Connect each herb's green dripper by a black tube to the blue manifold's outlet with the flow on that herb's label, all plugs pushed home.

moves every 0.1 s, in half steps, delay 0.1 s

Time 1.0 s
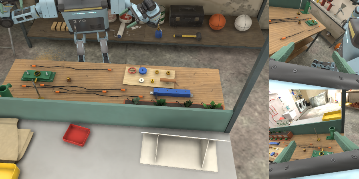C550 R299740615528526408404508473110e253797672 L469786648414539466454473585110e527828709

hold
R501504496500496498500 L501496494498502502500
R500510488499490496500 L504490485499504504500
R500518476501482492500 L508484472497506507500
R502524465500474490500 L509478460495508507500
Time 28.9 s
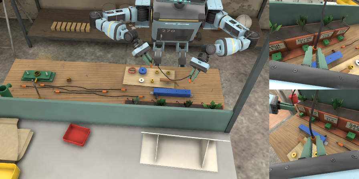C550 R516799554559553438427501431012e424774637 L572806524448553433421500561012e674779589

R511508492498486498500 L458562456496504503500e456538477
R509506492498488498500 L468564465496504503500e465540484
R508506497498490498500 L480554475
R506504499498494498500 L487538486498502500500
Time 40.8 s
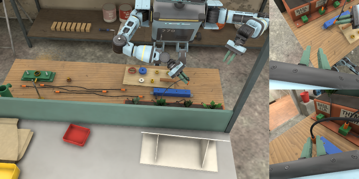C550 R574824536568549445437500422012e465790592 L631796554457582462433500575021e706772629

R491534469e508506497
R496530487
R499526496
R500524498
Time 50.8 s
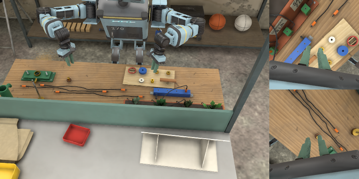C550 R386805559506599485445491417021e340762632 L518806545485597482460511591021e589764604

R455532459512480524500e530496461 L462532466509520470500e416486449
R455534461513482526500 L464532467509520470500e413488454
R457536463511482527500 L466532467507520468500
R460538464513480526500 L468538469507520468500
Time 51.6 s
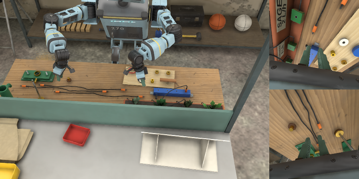C550 R367821543470595502475494403021e354763614 L503822532527596493495509599021e551763585

R472550478510480525500 L483550481509520470500
R479548481510484521500 L487550484506518473500
R486540486507488517500 L492540489505514479500
R491528493506490513500 L495530493504510485500
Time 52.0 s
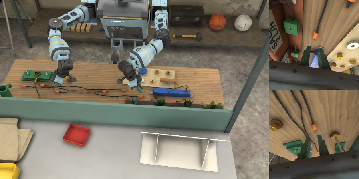C550 R362832538454589504489499401021e361768608 L500833528546589494510502600021e533770582

R496514499 L497516496
L500504500500502498500
L500498500
hold
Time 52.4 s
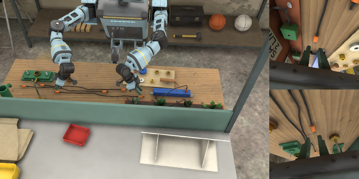C550 R361834538450587504492500400021e363770606 L499836527550587494513500599021e528773582

R500502500 L500502500
R500516498 L500516500500496500500
R500530498 L498530500500494500500
R502540498 L498540500500494500500
R502540498 L500540500500494500500
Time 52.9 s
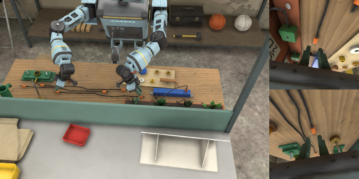C550 R361838538450587504492500400021e364772606 L499839527550587495511500599021e527775582

R500534500 L500536502500496500500
R500526500 L498526500
R500514500 L498514500
hold
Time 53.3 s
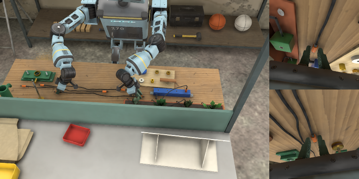C550 R361845537450587504492500400021e364776605 L499846527550587496508500600021e526779582

L500500500
R500500500500500500479 L500500500500500500479
hold
hold
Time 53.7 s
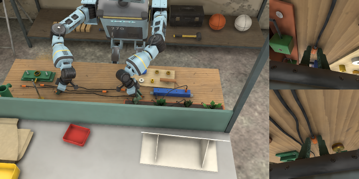C550 R361846537450587504492500400019e364776605 L499847527550587496508500600013e525780582

hold
hold
hold
R504484501497504496500 L500486502497496505500
R507464503494508491500 L498472502496492511500
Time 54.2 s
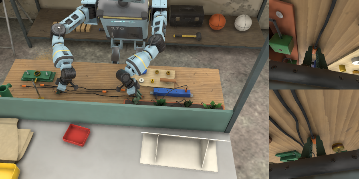C550 R361846537450587504492500400012e364776605 L499847527550587496508500600012e525780582

R511442506489512484500 L499452504495488517500
R518430509488516480500 L497440509494484523500
R524422512488518476500 L498432512490482526500
R531426517488518476500 L500434514490482526500
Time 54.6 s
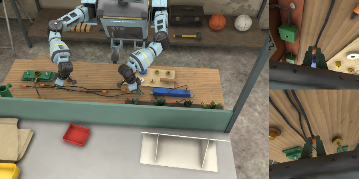C550 R363834538460592502483495402012e360771609 L498837528539592496499505600012e534773582

R534432521486518474500e471464531 L501436518490480528500
R538438524486520474500 L502440522490480528500e565464515
R543444527486520474500 L504444526490482528500
R547448529486520474500 L505446530490482528500
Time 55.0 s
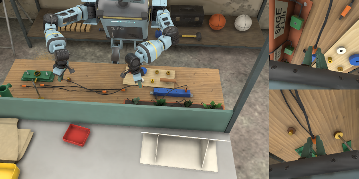C550 R371819543478597496468489406012e353764616 L499824532521597492483511598012e548765584

R552454530486518474500 L505450532492480528500
R556460533487518474500 L508452533492480528500
R559466537488520476500 L510456537490482528500
R561470538488520476500 L511458539490482528500
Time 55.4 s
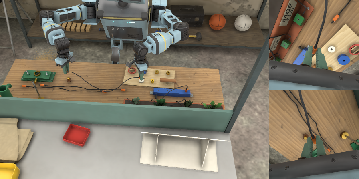C550 R382809550496599487452487413012e346762623 L500812539502599487466513593012e563761589

R562470540486518474500e474496537 L511462543490480528500
R562470540486518474500e476494537 L512464545490480526500
R562472540486520474500 L512466547490482526500
R564474540487520474500 L514468548492482528500
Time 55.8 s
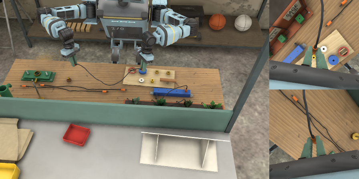C550 R395802558512596475438488423012e341761631 L502804548484596477451512586012e579760597

R564470540487518474500 L514468548492482528500
R561468538486518474500 L514468546490482528500
R557470537486518476500 L514468544490482526500
R552474534488516478500 L513470542492484524500
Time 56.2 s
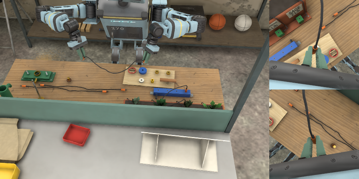C550 R409796567526589463425494434012e337761637 L505797559468589467437506577012e592762608

R541480526491512483500 L510478533495488519500
R527486516494508489500 L506486521496492513500
R513494508 L504494510
R505500503500502498500
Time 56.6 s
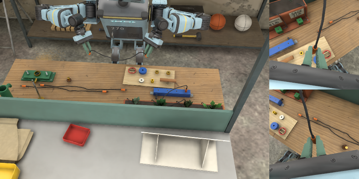C550 R418791573533582454419499441012e336761639 L507792566460582459429500571012e600764616

R500500500
Re499494504
hold
hold
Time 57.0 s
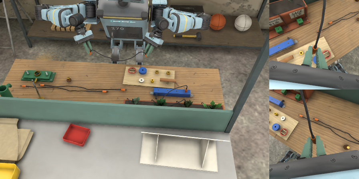C550 R419791573533582453418500442012e336760639 L508791566459582459429500570012e600764616

hold
hold
B500503500
B500509500
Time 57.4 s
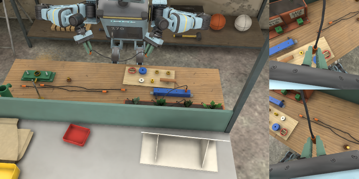C550 R419791573533582453418500442012e336760639 L508791566460582459429500570012e600764616

L502500500 B500515500
B500521500
B500527500
B500531500
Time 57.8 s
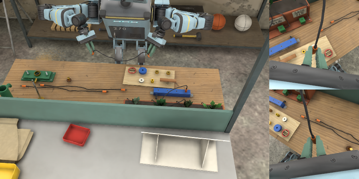C550 R424791573533582453419500442012e342760639 L513791566460582459429500570012e606764616

B500533500
B500534500
B500534499
B500533499
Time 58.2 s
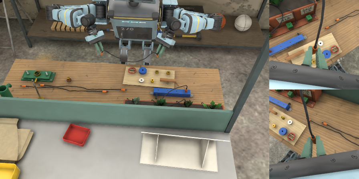C550 R439791572533582453419500442012e356760638 L528791565460582459429500570012e620764615

B500531500
B500527500
B500521500
B500515500
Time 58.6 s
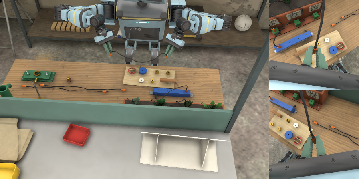C550 R452791571533582453418500442012e370760637 L541791563459582459429500571012e634764613

B500510500
hold
hold
hold
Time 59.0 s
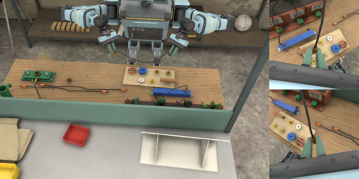C550 R457791570533582453418500442012e375760636 L546791563459582459429500571012e638764613

hold
hold
R504500499
R514502489498500498500 L506500499
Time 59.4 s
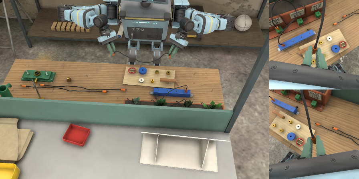C550 R456791570533582453418500442012e374760636 L545791563460582459429500571012e638764613

R531502479 L512502496498500502500
R551504465495502497500 L521504494497500505500
R569506454491502495500 L529504493495502505500
R581508450489502494500e552486435 L535504490493502507500
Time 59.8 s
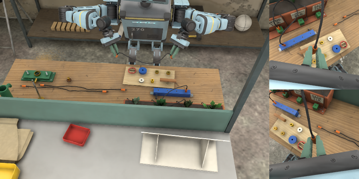C550 R463792566534581451418500443012e378759630 L548792562458581458429500571012e640766615

R584508447489502494500e558486434 L539506489491502508500
R584508445491502493500e562490435 L543506489491502510500
R584508443491502493500e565494438 L546506486491502510500
R584510443489502494500 L548508486491502510500
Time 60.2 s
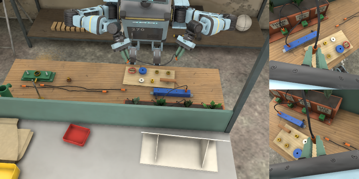C550 R481793554536575445417499444012e391756616 L556793560453576455430500572012e646771624

R584512443489502494500 L548508486491502510500
R582514446488504492500 L548506486489502510500
R582518446488504492500e569514454 L548508484489502510500
R580524444489502494500e574516457 L548510484491502510500
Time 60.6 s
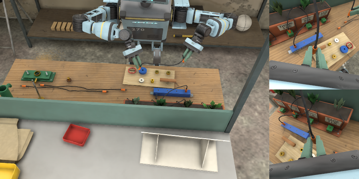C550 R499796542539569439416499445012e406758603 L567795557447569450432500573012e651776635

R578526442489502494500 L548510484491502510500
R576532445488502492500 L546510482489502510500
R572538445488502492500 L543510481489502510500
R568546446488502492500 L541512481491502510500
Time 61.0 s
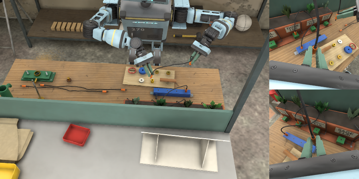C550 R517802530542562434415500447012e423763594 L577797553441561447433500574012e654779644

R564554449489504494500e571550478 L535514482491502510500
R555560454489504494500e560550486 L525514482491502508500
R542558462489502494500e549552490 L515512483493502507500
R528550471493502495500 L508510485
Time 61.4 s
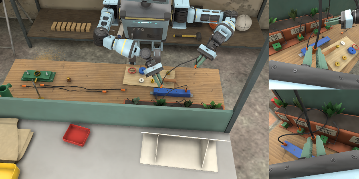C550 R531813519543554428414500449012e438774590 L584800549436553444434500575012e655780648

R517536481495502497500 L502508489498500502500
R507516491 L499504494
hold
R498500498
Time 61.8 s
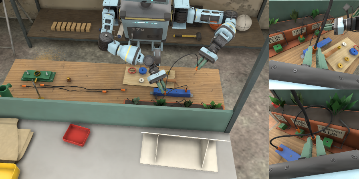C550 R536821515544550426414500449012e443782589 L585801547434550444435500576012e655781648

hold
hold
hold
R500500498
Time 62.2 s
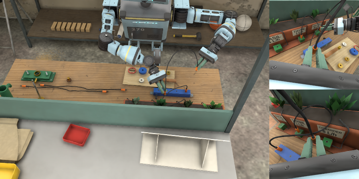C550 R536821515544550426414500449012e443782589 L585802547435550444435500576012e655781648

R489508486
R479518473
R471526462
R473530460
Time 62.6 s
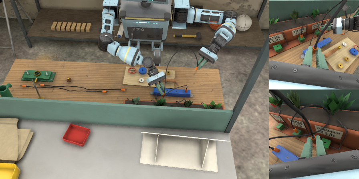C550 R534823512544551426414500449012e443783589 L585801547434550444435500576012e655781648

R481534473
R492532489e502514502
R498528498
R500522500
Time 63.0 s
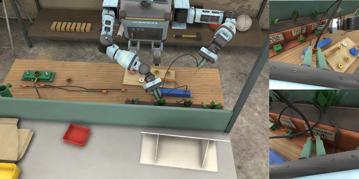C550 R529830506544551426414500449012e443787589 L585801547435550444435500576012e655781648

R500520500
R500522500502500502500
R500522500
hold
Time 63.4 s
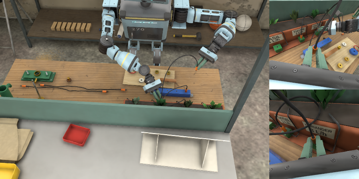C550 R529832506544550425414500449012e443789589 L585801547435550444435500576012e655780648

hold
hold
hold
R500526502507500503500
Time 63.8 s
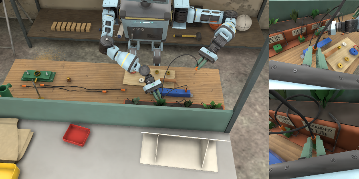C550 R529833505544550425414500449012e444789589 L585801547435550444435500576012e655780648

R500536502
R500544502509500505500
R498552502511500506500
R498558502
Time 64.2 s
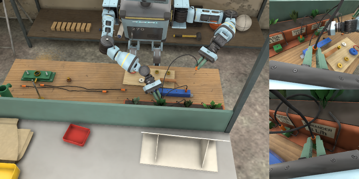C550 R529834505544550425414499449012e444790589 L585801548435550443435500576012e655780648

R498558502511500506500
R500552502
hold
hold
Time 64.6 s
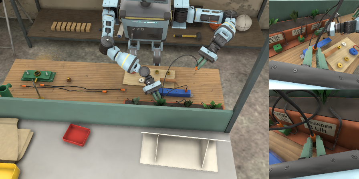C550 R529836506544551426414499449012e444791589 L585801548435550443435500576012e655780648

R500542500
R500540500
R500528500507500503500
R502514500502500500514
R502506500500500500500e500496500
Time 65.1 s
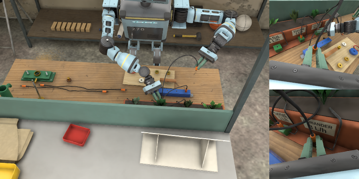C550 R529836506544551426414500449012e444791589 L585801547435550444435500576012e655781648

R502500500500500500500
R509498503
R504496501
R502482498
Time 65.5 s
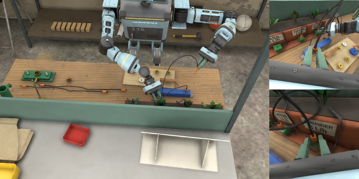C550 R530836506544550426414500449026e444791589 L586801547435550444435500576012e655781648

R501470496
R503464493
R503468495
R502478498
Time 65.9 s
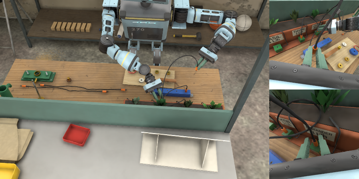C550 R530830505544550426414500449026e444787589 L585801547435550444435500576012e655781648

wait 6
R500502500
hold
hold
hold
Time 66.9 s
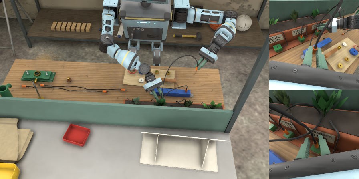C550 R530828505544550426414500449026e444785589 L585801547434550444435500576012e655781648

R500504500
R500506498500500500474
hold
hold
hold
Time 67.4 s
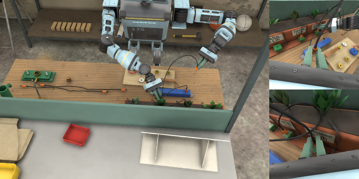C550 R530828504544550426414500449008e444786589 L585801547434550444435500576012e655781648

hold
R500500502
R498502502
R498508502502500500500
R498516502504500501500
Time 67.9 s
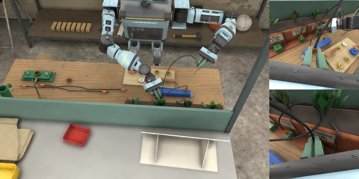C550 R530828504544550426414500449006e444786589 L585801547434550444435500576012e655781648

R498524502505500503500
R498534502507500505500
R498544502509500507500
R498552502511500506500e514504500
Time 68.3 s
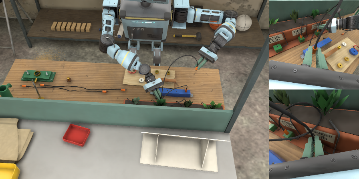C550 R530828504544550426414500449006e444787589 L585801547435550443435500576012e655780648

R496556503
R496558503513502506500
R496560503
hold
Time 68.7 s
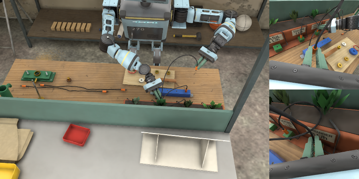C550 R530829505544551426414500449006e445786589 L585801548435550443435500576012e655781648

hold
hold
R498544500509500507500
R498528500505500503500
R498512500502500502500
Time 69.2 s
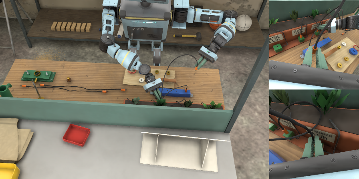C550 R530829505544551426414500449006e445786589 L585801548435550443435500576012e655781648

R498498500500500500500
R500494500
hold
R500494500498500498500
